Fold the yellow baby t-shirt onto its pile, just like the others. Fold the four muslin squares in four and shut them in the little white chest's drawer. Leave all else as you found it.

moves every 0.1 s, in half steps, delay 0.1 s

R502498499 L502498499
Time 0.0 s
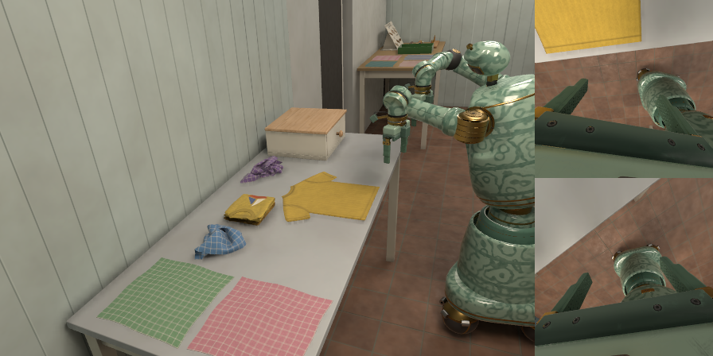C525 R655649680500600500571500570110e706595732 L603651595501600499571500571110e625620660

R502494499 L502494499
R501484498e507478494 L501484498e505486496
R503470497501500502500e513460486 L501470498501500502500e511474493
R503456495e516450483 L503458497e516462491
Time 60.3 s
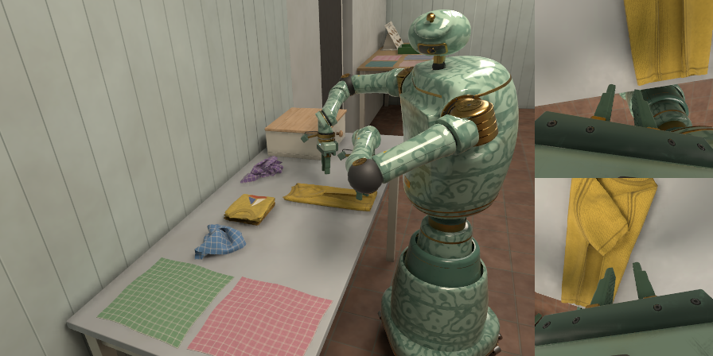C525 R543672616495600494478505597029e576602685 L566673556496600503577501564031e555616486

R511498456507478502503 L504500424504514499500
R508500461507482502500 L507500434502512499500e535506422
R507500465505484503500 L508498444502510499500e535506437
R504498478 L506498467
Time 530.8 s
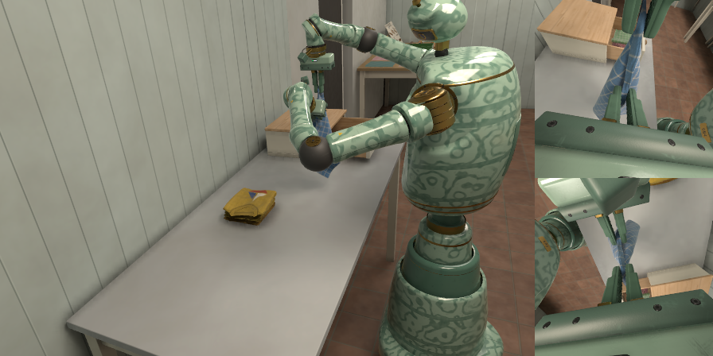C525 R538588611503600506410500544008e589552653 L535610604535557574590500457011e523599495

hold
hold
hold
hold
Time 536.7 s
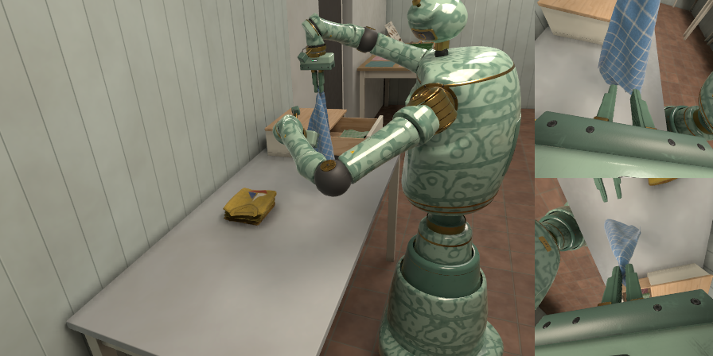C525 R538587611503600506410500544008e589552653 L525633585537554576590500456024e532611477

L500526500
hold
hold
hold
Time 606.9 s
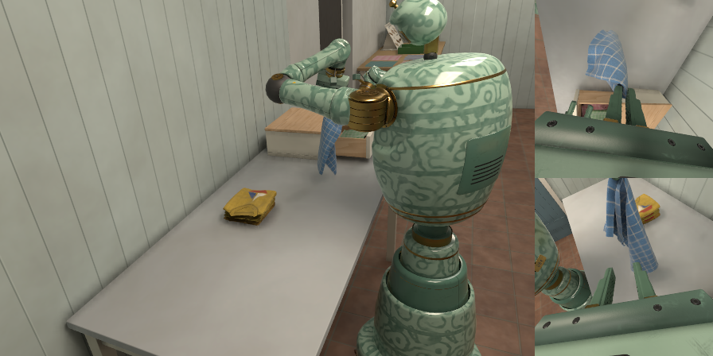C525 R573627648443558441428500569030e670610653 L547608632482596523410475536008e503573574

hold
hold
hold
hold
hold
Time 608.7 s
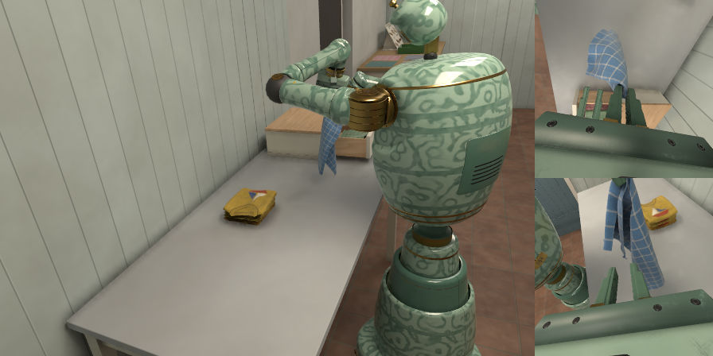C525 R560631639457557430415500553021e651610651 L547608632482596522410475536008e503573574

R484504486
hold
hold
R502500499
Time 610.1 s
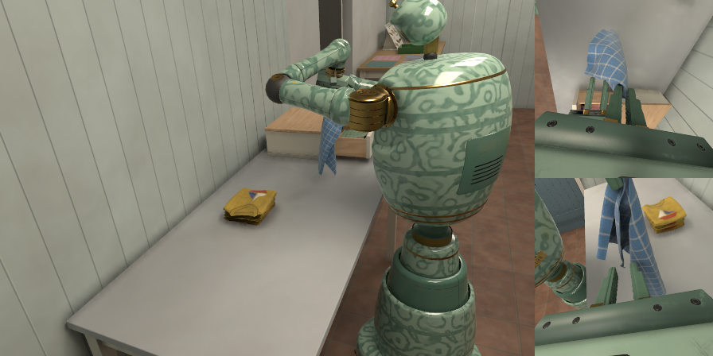C525 R558632636459557429413500550021e648611650 L547608632482596523410475536008e503573574

R492516477
R489518476
R487518476
R490516478
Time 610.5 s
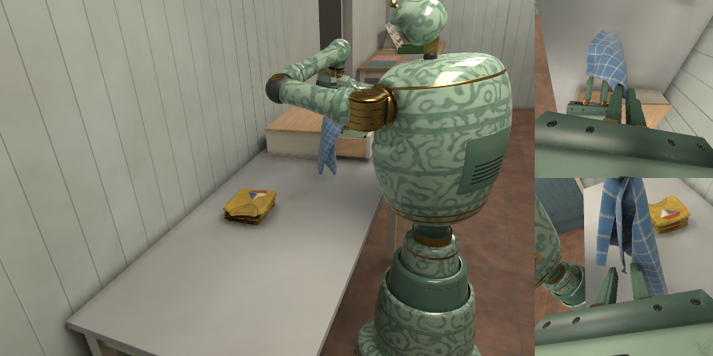C525 R556636631459557429413500550021e647614649 L547608632482596523410475536008e503573574

R491514482
hold
hold
hold
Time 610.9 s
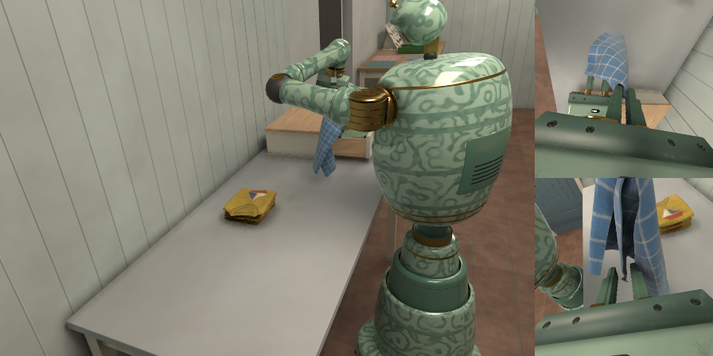C525 R554639629459557429413501550021e646615648 L547608632482596523410475536008e503573574

hold
hold
hold
hold
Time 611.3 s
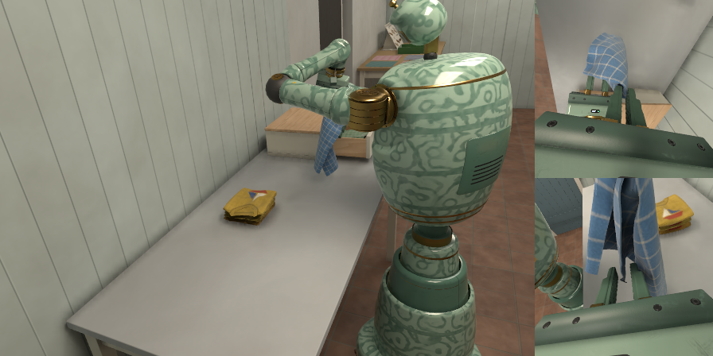C525 R554639629459557429413500550021e646615648 L547608632482596523410475536008e503573574

hold
hold
hold
hold
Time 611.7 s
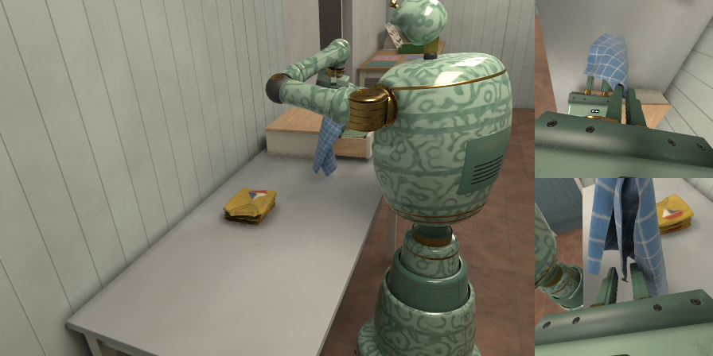C525 R554639629459557429413500550021e646615648 L547608632482596523410475536008e503573574

hold
hold
hold
hold
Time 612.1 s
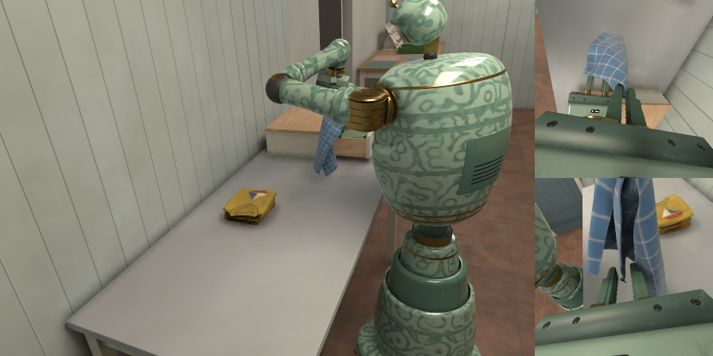C525 R554639629459557429413500550021e646615648 L547608632482596523410475536008e503573574

hold
hold
hold
hold
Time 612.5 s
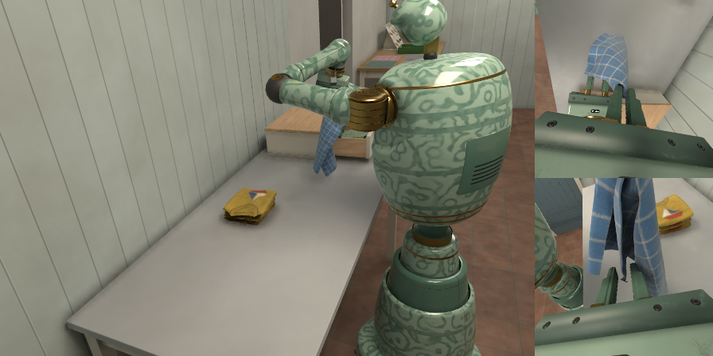C525 R554639629459557429413500550021e646615648 L547608632482596523410475536008e503573574

hold
hold
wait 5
R501500498501500502489
hold
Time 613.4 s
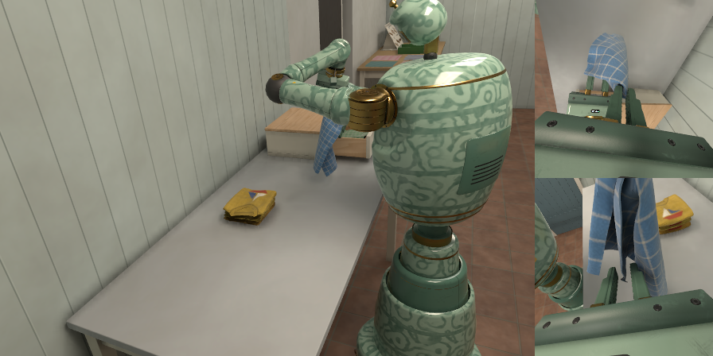C525 R554639629459557429413500550010e646615648 L547608632482596523410475536008e503573574

R499498498500500500500
hold
hold
R502500499
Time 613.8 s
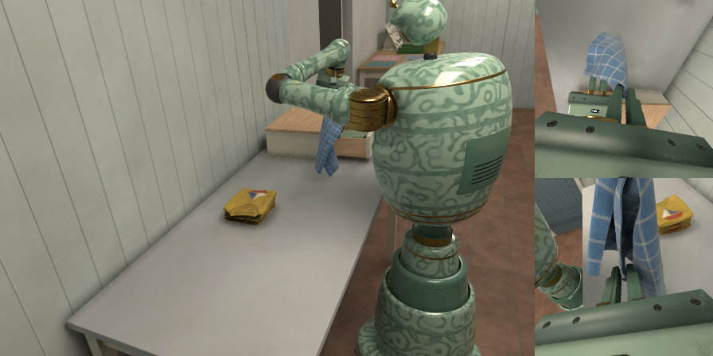C525 R554639628459557429413500550010e646615648 L547608632482596523410475536008e503573574

hold
hold
hold
hold
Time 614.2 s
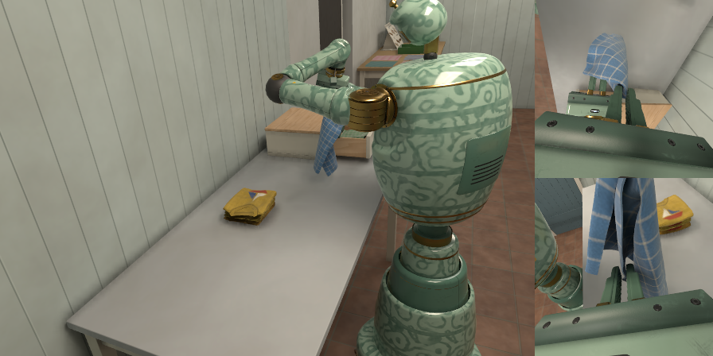C525 R554639629459557429413500550010e646615648 L547608632482596523410475536008e503573574

hold
hold
hold
hold
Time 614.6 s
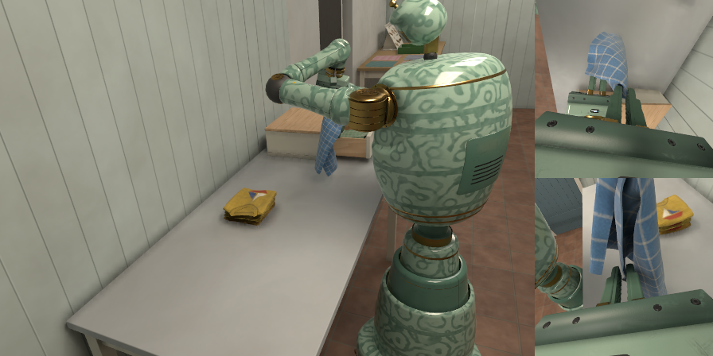C525 R554639629459557429413500550010e646615648 L547608632482596523410475536008e503573574

hold
hold
hold
hold
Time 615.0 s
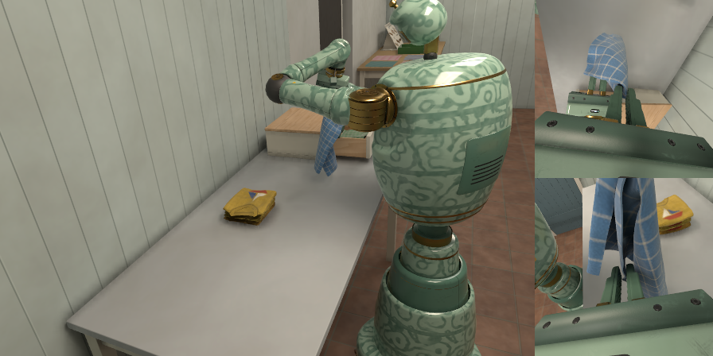C525 R554639629459557429413500550010e646615648 L547608632482596523410475536008e503573574

hold
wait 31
R500498500500500500495
R500498500500500500495
hold
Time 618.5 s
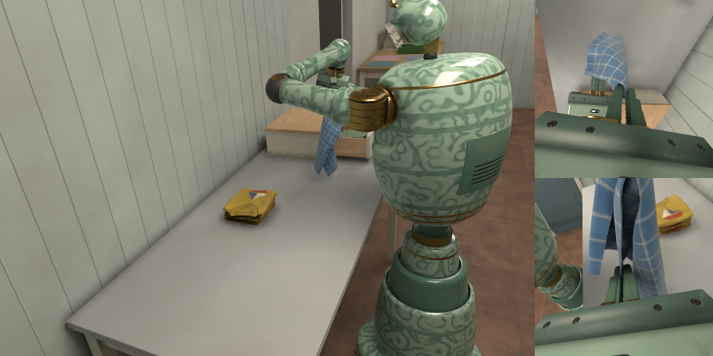C525 R554638629459557429413500550002e646615648 L547608632482596523410475536008e503573574

R501500498
hold
hold
hold
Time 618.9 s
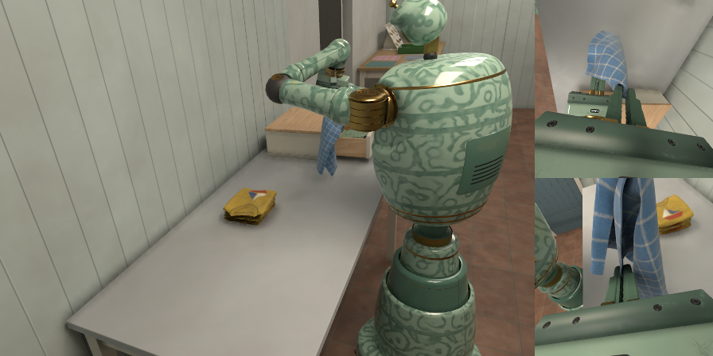C525 R554639628459557429413500550002e646615648 L547608632482596523410475536008e503573574

hold
hold
hold
hold
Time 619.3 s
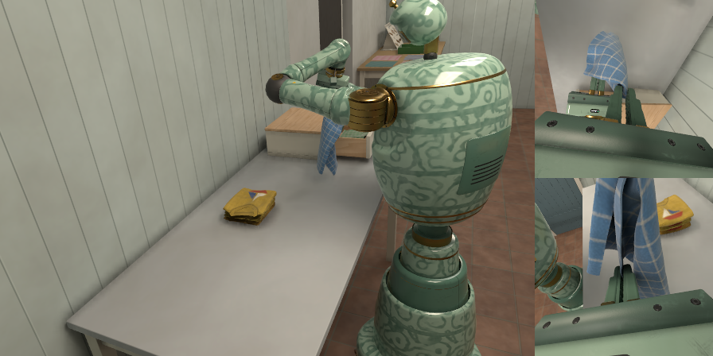C525 R554639628459557429413500550002e646615648 L547608632482596523410475536008e503573574

hold
hold
hold
hold
hold
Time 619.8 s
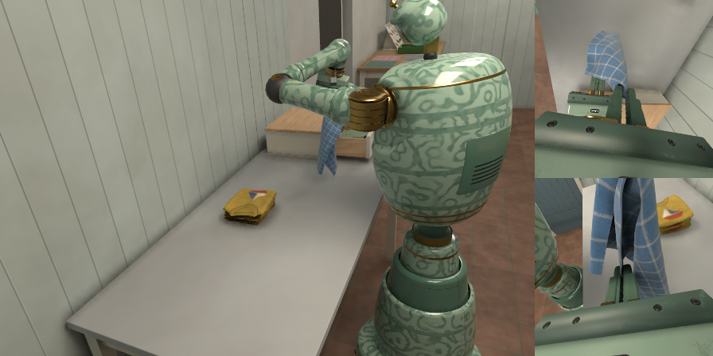C525 R554639628459557429413500550002e646615648 L547608632482596523410475536008e503573574

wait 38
R502494501500502500500 L492498500500494500500
R502490501502504499500 L486496502500486500500
R504488501502506499500 L482496503499482498500
R504488501502506499500 L482498501498482499500
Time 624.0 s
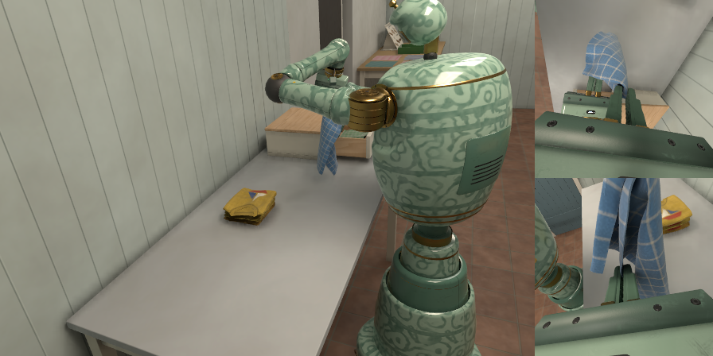C525 R555637629458558430414500551002e647615648 L545608632481596521408475530008e502571574

R505488503502506499500 L481500499498482499500
R505486503502506499500 L481498499498480501500
R505486503501506498500 L483498498498480499500
R507486502503506497500 L482500496498480499500
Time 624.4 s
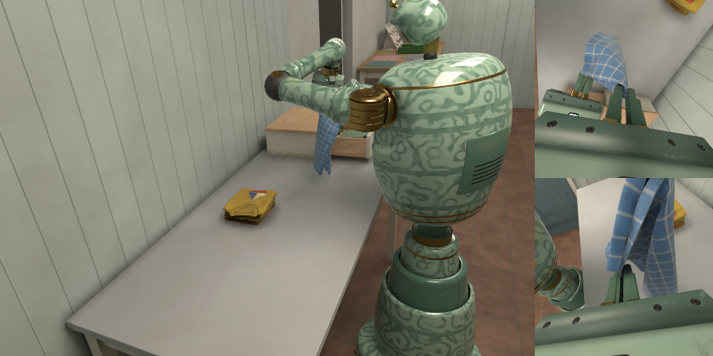C525 R556635629455559433417500556002e650614649 L540608632479596516404476516008e502569573

R507486502503508497500 L481504493496478499500
R507484502504508499500 L482504488496478499500e496496495
R507484502503508497500 L484504488495478497500
R507484504503508497500 L486506485495476497500
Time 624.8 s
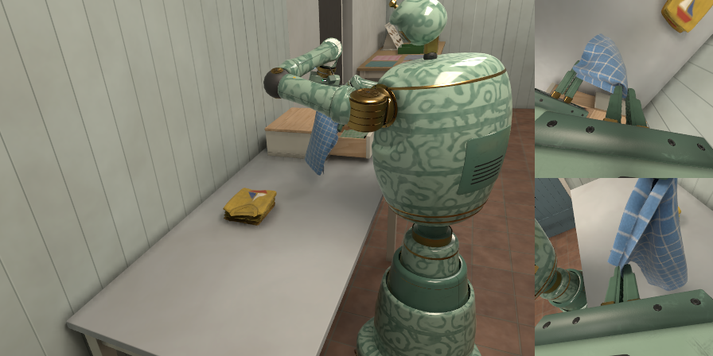C525 R557632630453561437420500560002e653612651 L537608631478597511403478503008e501568572

R505484503503506497500 L487506483495476497500
R507484504505508496500 L489508482495476497500
R507484502505508496500 L488508480493474498500
R507484504505508496500 L490506480493474498500
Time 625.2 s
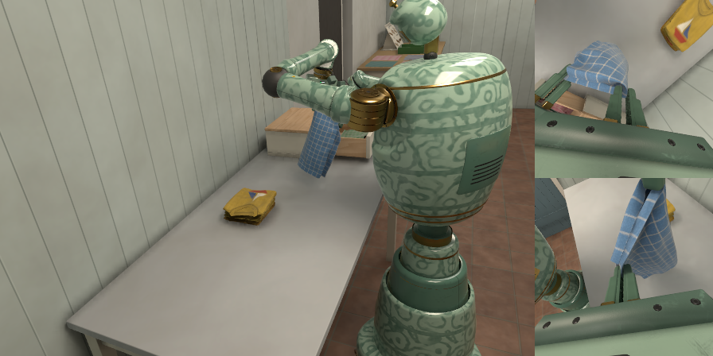C525 R558628631451565442424500565002e655609652 L534611627480598502403480484009e500566570

R507482504505508496500 L496506476493474498500
R509482504507508494500 L499506473493472496500
R509482504507508494500 L502504477493472496500
R509480504505508495500 L505504480492472494500
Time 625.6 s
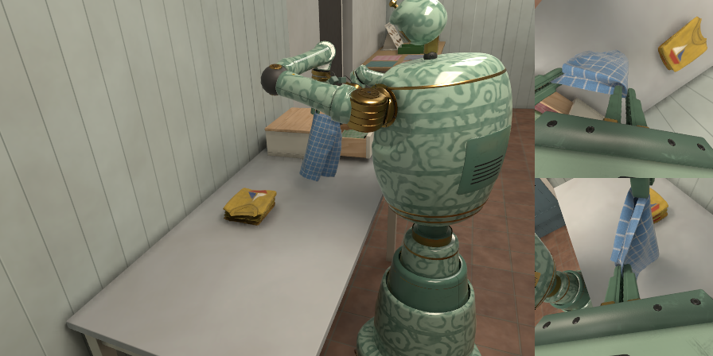C525 R559625632450569447428500569002e657605654 L534612623483598494407482469009e500563568

R509482504505510495500 L505506488492472494500
R508482506507510494500 L501506498492472494500
R508482506507510494500 L501506502492472494500
R507480504507508494500 L501506502492470492500
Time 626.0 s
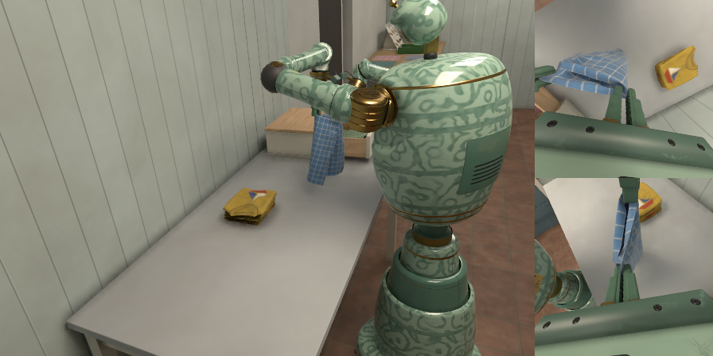C525 R561621633449573454433500574002e658601655 L534613621490598486414484451009e500562569

R509480504506508492500 L502508501494470491500
R509480504506508492500 L502510501494472491500
R509480504506510492500 L505508503494472491500
R510480506506510492500 L505506503493472489500
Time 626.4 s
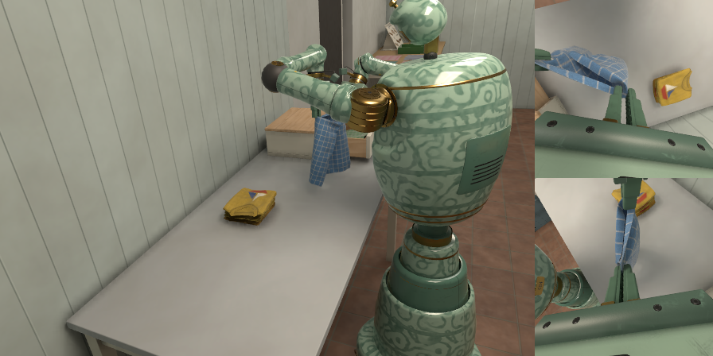C525 R562618634450577460438500578002e659596657 L535615622500598480425487435009e501562569

R510480506508508492500 L507506502493472489500
R507480504506508492500 L507504502495472489500
R505486503505506495500 L505502503496482495500
hold
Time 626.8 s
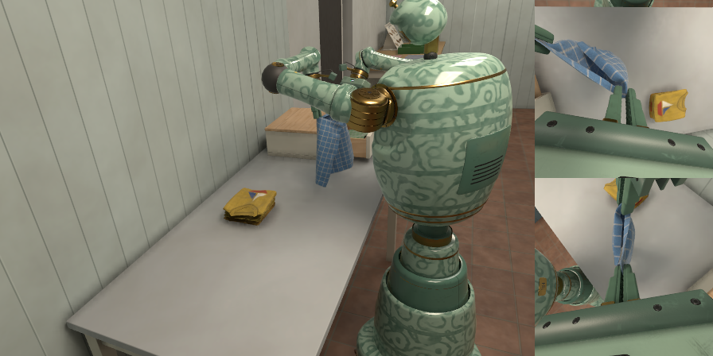C525 R563614635453582467443500582002e658590657 L537616623513597477439489422009e500563569

hold
hold
hold
hold
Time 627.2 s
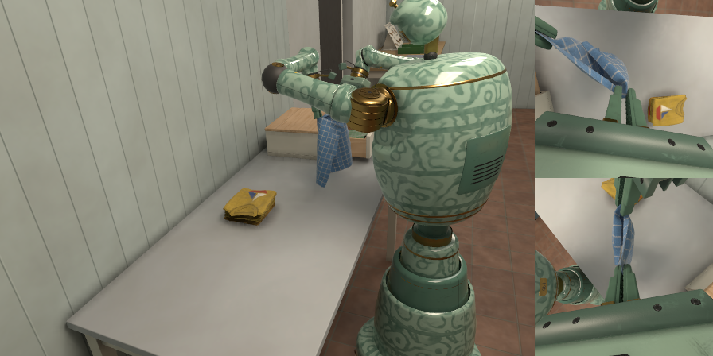C525 R563614635453582468443500582002e658590658 L537616623513596477440489421009e501563569

hold
hold
R504488501501504496500 L502502499498490494500
R509480504504506493500 L505504503495478491500
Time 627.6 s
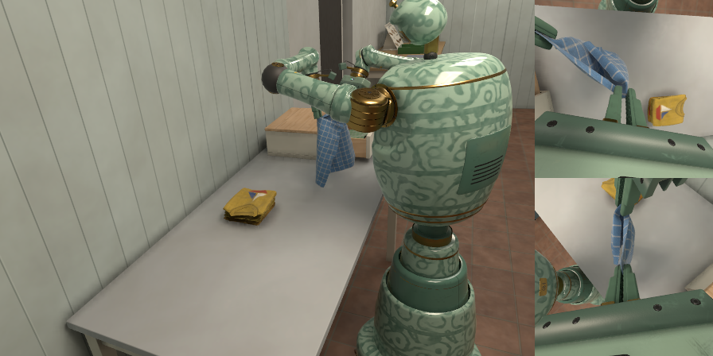C525 R564614635453582468444500583002e658589658 L537616623513596477440489421009e500563569

R509478504506508490500 L507504504495472489500
R509480504506508490500 L512502505496472486500
R509480504506508490500 L512502505496472486500
R507478504506508490500 L510502506496472486500
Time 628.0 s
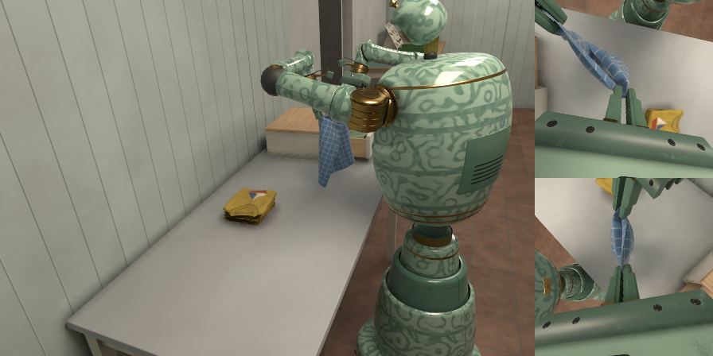C525 R565610636457587474449500586002e657582658 L539616624527594478456491410009e499565568

R507478504506504490500 L512502505498472486500
R507480504506502490500 L514500507500472485500
R507480502506500490500 L514500505501472487500
R507480502506500490500 L514502505499472488508
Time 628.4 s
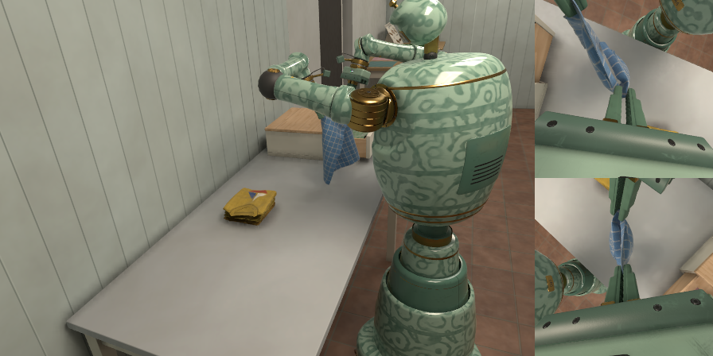C525 R567606637464591480452500588002e655576658 L542616626542589485477494403009e496568565

R507482502506500490500 L507504502501474487500
R507484504506500492500 L502506501505474488510
R507484502504498493500 L499508498505474488504
R504486501504498491500 L499506496505474488500
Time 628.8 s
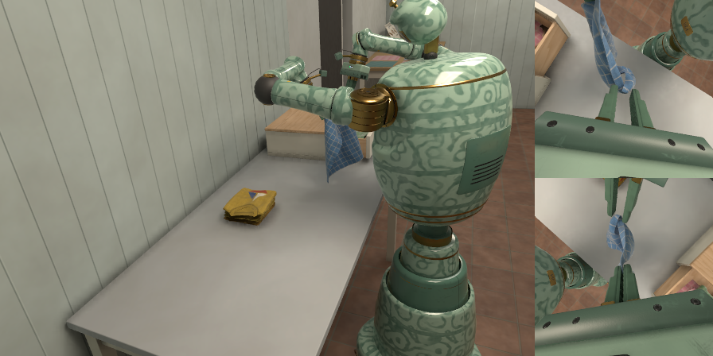C525 R568603638469593483452500588002e654571657 L543618626551586494494497400020e492571560

R504488501504500491500 L497508497506474490507
R505488503506500492500 L496508495506476490510
R505488503504500493500 L496508495505478488500
R504488501504500493500 L494508493504480484500
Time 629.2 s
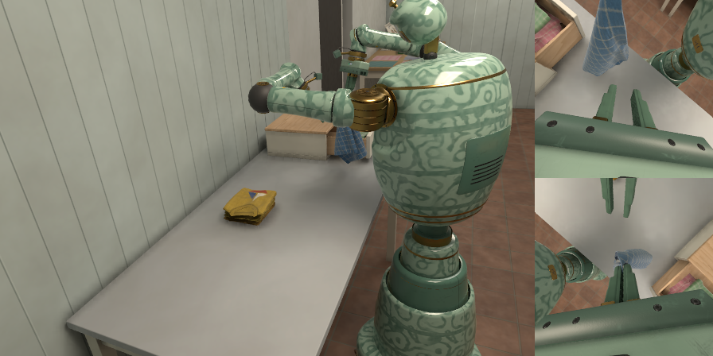C525 R569600638475596486451500587002e652566656 L542619626557582507512500401025e488575552

R504488501504500493500 L490510494504480484500
R504488501504500493500 L488510493504480484504
R505490503504500493500 L488510493505482486500e487514460
R505490503505500495500 L488512493505482486500
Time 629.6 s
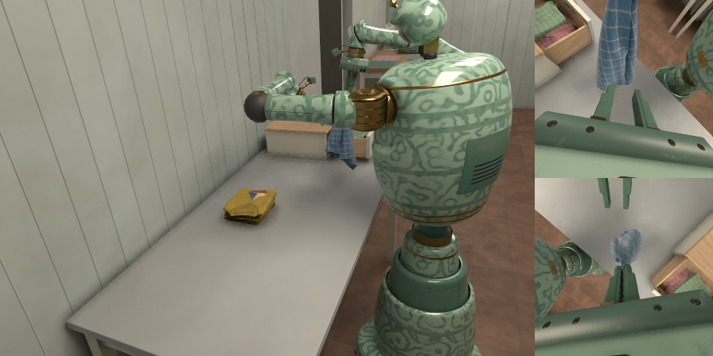C525 R569598639480597488451501587002e650562654 L539622624564575518527500404029e485579544

R504488501505500495500 L487514491505484486500
R504488501504500493500 L487516489504484484500
R504488501504500491500 L487518489507486486500
R505488503506500490500 L488520487507488486500
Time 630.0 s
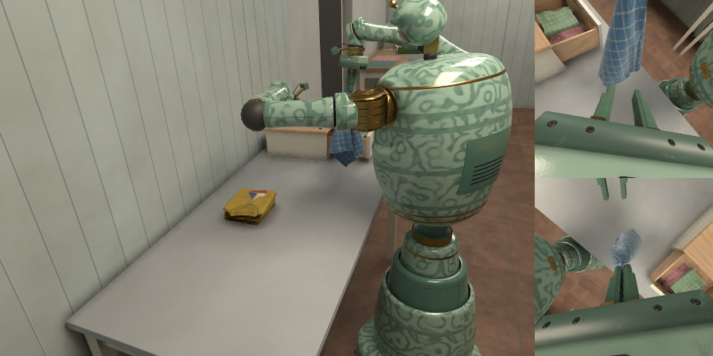C525 R570596639485598491451501587002e648559653 L536625623569567528538500407029e483584536

R505488503506500492500 L488520487505488488500
R505490503504500493500 L488520487506488490500
R504490501503500495500 L491520488504490491500
R504490501503500495500 L491520490504492491500
